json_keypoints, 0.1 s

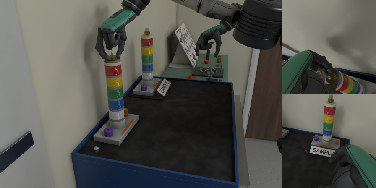R 426 -252 171, 7 49 -87, 99 -14 0, 39, tips 15 9 125, 15 84 126, 6 44 74, -10 40 66, -21 39 59. L 686 145 260, 0 1 -100, -76 -65 -1, 17, tips 15 -32 123, 24 -64 125, 5 -64 125, -10 -40 59, -21 -40 54. Base. Camera 399 823 461, 26 -87 -41, -96 -28 -3
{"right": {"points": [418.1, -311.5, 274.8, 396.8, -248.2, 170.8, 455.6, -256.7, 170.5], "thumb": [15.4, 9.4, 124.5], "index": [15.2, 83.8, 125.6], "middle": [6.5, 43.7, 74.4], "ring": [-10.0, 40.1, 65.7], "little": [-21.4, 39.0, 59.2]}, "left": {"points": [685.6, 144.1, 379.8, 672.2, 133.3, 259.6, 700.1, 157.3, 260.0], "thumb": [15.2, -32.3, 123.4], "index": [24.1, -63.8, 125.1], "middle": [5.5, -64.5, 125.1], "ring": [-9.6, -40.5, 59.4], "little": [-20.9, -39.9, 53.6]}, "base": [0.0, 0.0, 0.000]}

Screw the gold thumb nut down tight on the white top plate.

{"right": {"points": [417.6, -311.0, 275.1, 396.3, -247.8, 171.1, 455.1, -256.3, 170.8], "thumb": [15.5, 9.5, 124.5], "index": [15.3, 84.0, 125.7], "middle": [6.5, 43.7, 73.7], "ring": [-10.1, 40.3, 65.7], "little": [-21.1, 39.0, 59.2]}, "left": {"points": [685.2, 145.1, 380.5, 676.4, 140.4, 260.4, 695.3, 152.0, 260.6], "thumb": [16.3, -43.3, 119.9], "index": [22.1, -56.6, 122.3], "middle": [6.0, -58.5, 122.5], "ring": [-9.6, -41.0, 57.7], "little": [-20.6, -39.9, 52.2]}}
